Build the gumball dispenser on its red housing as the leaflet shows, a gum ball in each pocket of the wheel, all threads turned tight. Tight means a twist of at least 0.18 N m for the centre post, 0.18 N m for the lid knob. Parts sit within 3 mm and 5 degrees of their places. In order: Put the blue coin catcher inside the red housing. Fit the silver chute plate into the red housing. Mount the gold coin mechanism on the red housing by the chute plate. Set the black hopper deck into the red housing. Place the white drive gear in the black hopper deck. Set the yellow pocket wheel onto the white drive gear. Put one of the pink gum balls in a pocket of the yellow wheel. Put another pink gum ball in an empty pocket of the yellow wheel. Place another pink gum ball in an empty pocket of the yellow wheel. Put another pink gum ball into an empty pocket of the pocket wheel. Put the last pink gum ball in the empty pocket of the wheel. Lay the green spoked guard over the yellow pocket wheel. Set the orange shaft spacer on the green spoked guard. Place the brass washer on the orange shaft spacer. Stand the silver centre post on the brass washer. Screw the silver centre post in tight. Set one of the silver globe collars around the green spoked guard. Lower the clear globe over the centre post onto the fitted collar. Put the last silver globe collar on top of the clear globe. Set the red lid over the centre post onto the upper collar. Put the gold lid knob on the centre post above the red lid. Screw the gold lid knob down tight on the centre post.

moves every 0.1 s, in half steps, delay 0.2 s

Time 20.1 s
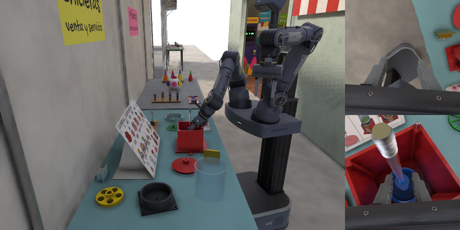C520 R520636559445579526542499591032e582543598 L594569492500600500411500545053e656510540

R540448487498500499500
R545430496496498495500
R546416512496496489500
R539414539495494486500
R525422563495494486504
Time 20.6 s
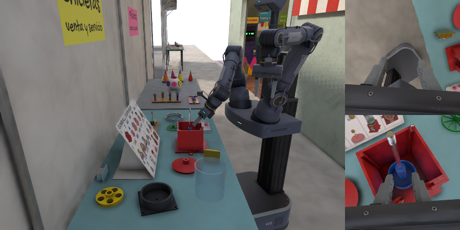C520 R530620557447582523540500592032e588532605 L594569492500600500411500545053e656510540

R514432582494494485500
R504442592495494484509
R498450600494494481500
R495456601494494481504
R491460606494492481500
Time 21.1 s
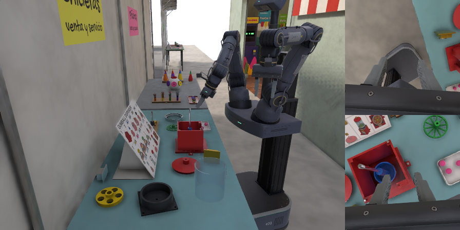C520 R534602578458590515534500594041e587514631 L594569492500600500411500545053e656510540

R489464606494492481500
R486468606495492479500
R486470606495494479500
R483474607494494481500
R482476609494492481500
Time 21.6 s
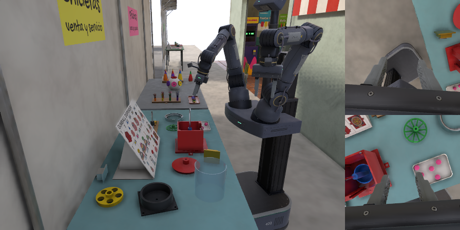C520 R531593605474596507527500596044e587507661 L594569492500600500411500545053e656510540

R481480610497492480500
R480482607497492483500
R479486609497494483500
R479492609497494483500
R478498601498494486500
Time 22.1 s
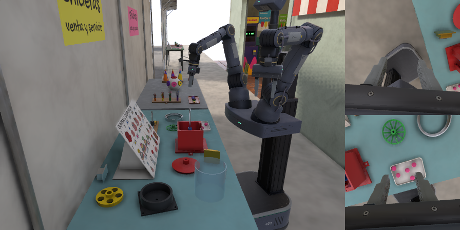C520 R525587634490600502520500598044e591507678 L594569492500600500411500545053e656510540

R483506584498496489500
R488512560500498493500
R493518537501498496500
R496516515
hold
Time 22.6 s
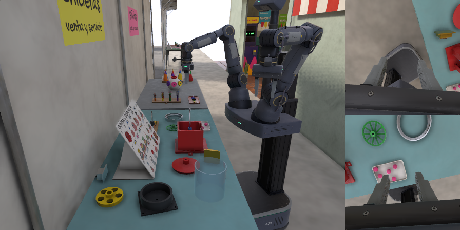C520 R521588653500600500517500599044e591508682 L594569492500600500411500545053e656510540

hold
hold
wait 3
R501502498
hold
hold
